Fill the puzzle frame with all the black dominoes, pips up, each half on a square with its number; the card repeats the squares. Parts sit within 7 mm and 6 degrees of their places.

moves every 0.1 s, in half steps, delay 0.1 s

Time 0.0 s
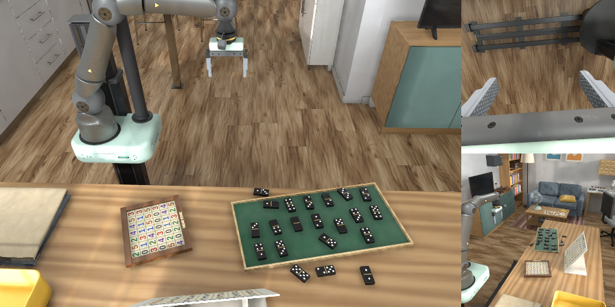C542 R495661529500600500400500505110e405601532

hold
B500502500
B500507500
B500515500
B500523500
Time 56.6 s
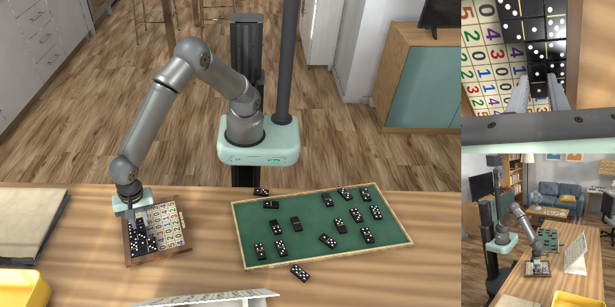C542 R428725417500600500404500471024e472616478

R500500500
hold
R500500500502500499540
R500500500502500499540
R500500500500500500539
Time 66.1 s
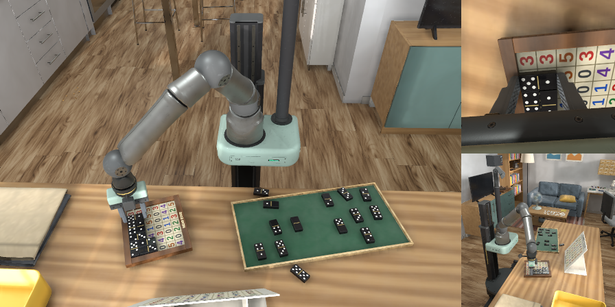C542 R422727425500600500595500530050e487620465

R500500500500500500517
hold
hold
hold
R500490500
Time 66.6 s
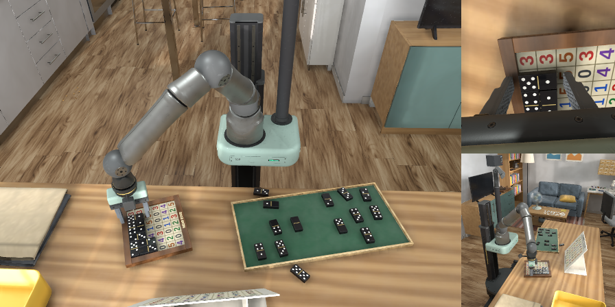C542 R422727425500600500595500530067e487620465

R501470502
R521458504500496500500
R552458509500490500500
R579468511500484500500
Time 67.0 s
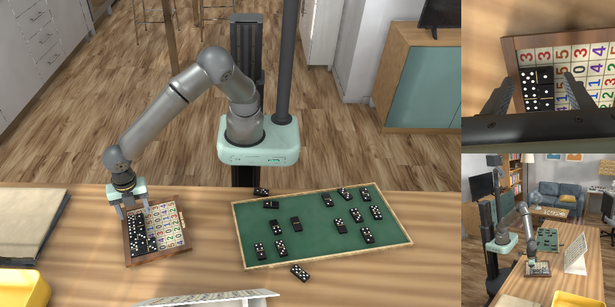C542 R424721425500600500595500531067e490617468

R597484514500476500500
R607496515502472499500
R608498517502468499500
R607500515500466500500
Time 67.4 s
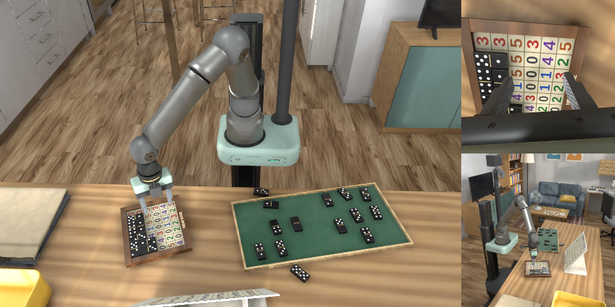C542 R444717428500600500589500546067e501607477

R607500515500466500500
R607500515502468499500
R608500517502468499500
R608500517500466500500
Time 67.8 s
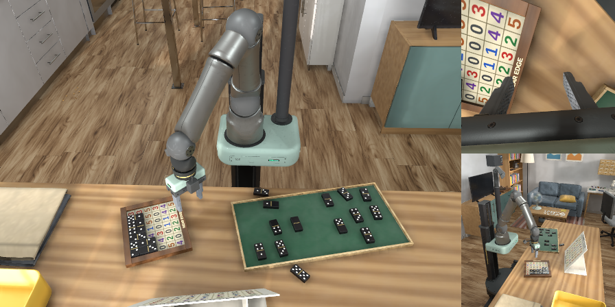C542 R468717431500600500574500568067e509601488

R607500515500466500500
R607500515502466499500
R605500516502468499500
R608500517500468500500
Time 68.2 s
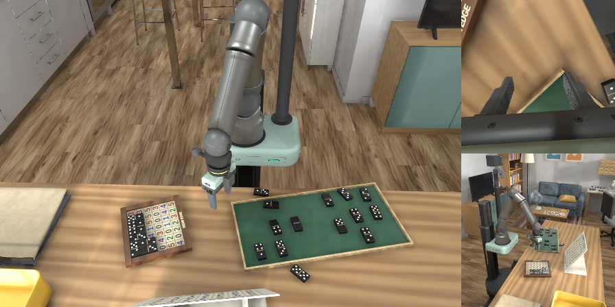C542 R492717435500600500553500585067e515597498

R608500517500466500500
R608500517501466497500
R605500516501468497500
R607500515500466500500
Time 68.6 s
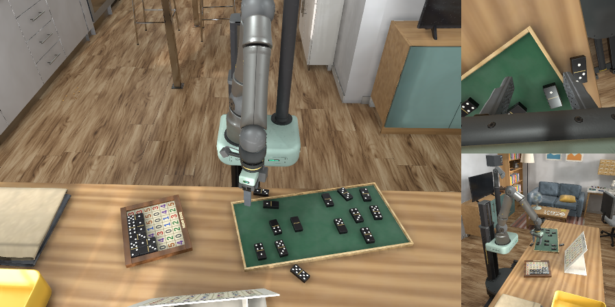C542 R519717439500600500527500596067e520595504

R608498517500466500500
R607500515502468499500
R607500515501466497500
R607500515499466498500
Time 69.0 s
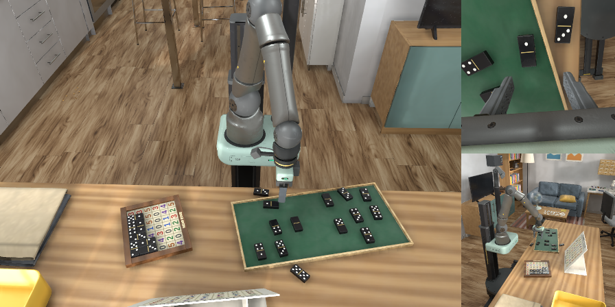C542 R540717442499600500505500600067e524596505

R606500518500468500500
R607500515500468500500
R607500515500466500500
R605502516499468498500
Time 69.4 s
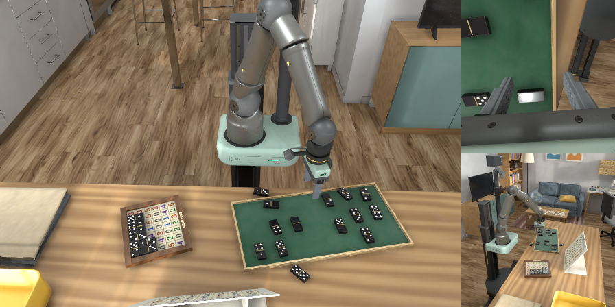C542 R564717445499600500479500598067e531597504

R603506515501472497500
R587510513502478499500
R564516510500484500500
R541514506
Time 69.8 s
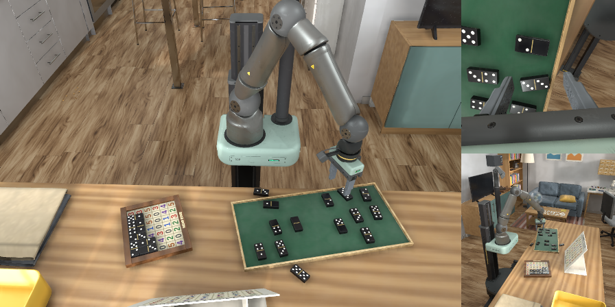C542 R588718448500600500457500590067e543602500

R517506501499498498500
hold
hold
hold
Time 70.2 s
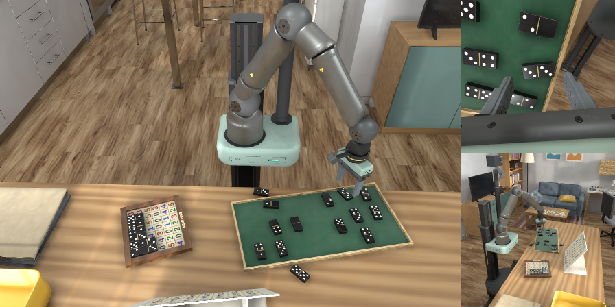C542 R591720449500600500455500589067e544603499

R500520500
R500540500
R500540500
R498526501
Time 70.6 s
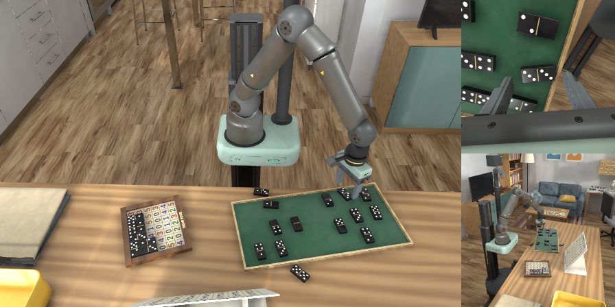C542 R592725449500600500455500589067e547605497

R499514498
hold
R500500500
hold
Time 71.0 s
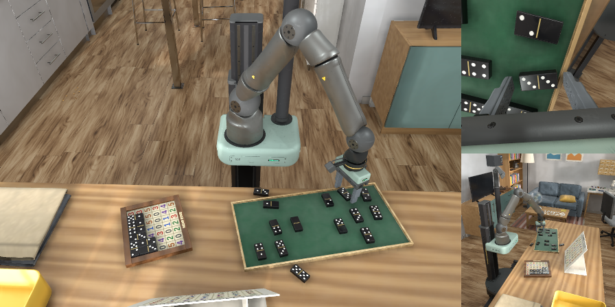C542 R591728449500600500455500589067e547606496

R500500500500500500475
hold
hold
hold
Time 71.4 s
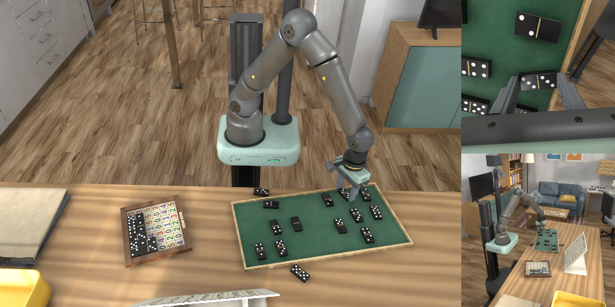C542 R591728449500600500455500589050e547605496

R500496500
R498480501
R493462500500498500500
R465458496500494500500
R432462492501490502500
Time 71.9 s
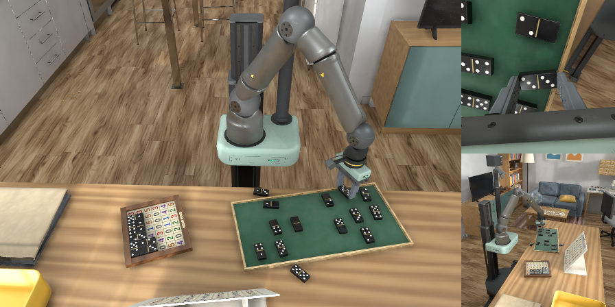C542 R590722449500600500454500589050e543602499

R408476490500484500500
R396492490500478500500
R392498488501476502500
R392500488501474502500
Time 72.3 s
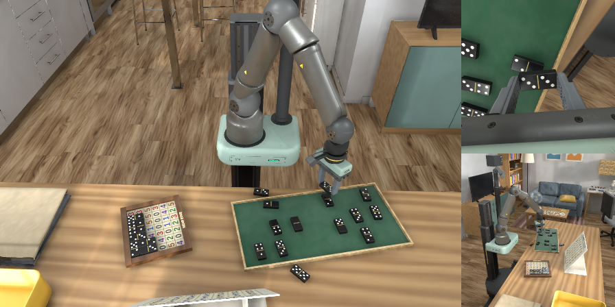C542 R569718447500600500442500581050e530598502

R391500489500472500500
R391500489500472500500
R392500488501474502500
R392500488501474502500
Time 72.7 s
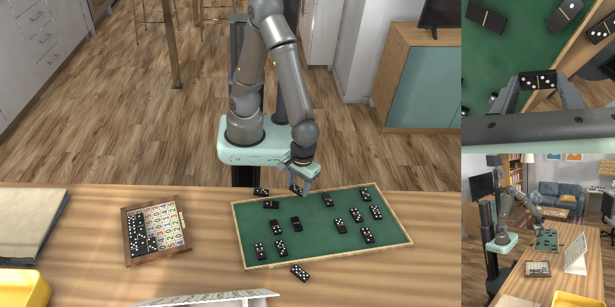C542 R545718444501600500426500568050e521595504

R391500489500472500500
R392500488498472501500
R392500488499474503500
R391500489501474502500
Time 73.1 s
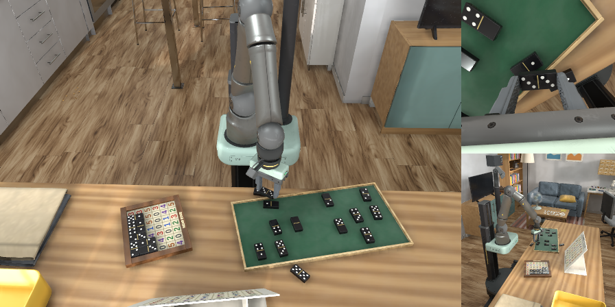C542 R523718442501600500415501553050e516595505

R392500488500472500500
R392500488500472500500
R391500489501474502500
R391500486499474503500
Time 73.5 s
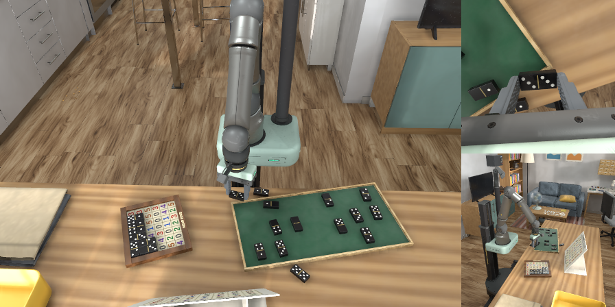C542 R499718440501600500406501534050e510595502

R392500488498472501500
R392500488500472500500
R391500489500472500500
R392500488500474500500
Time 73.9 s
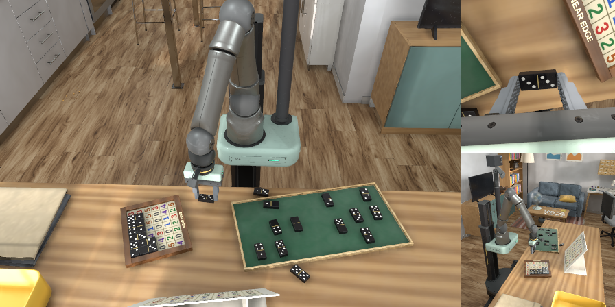C542 R475718437501600500401500514050e503598496

R392500488499474503500
R392500488499472503500
R392500488500472500500
R391500489500474500500e450528467
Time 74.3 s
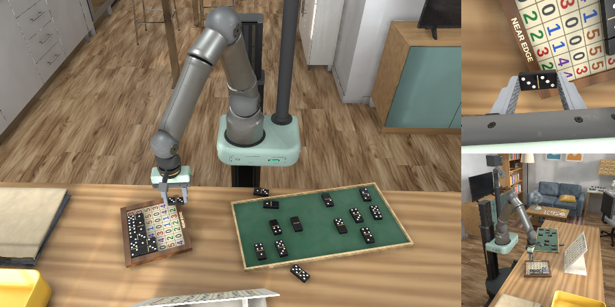C542 R448718434500600500400500490050e490603488

R395504488498476501500
R402508489498480501500
R422514491500486500500
R448518494500490500500
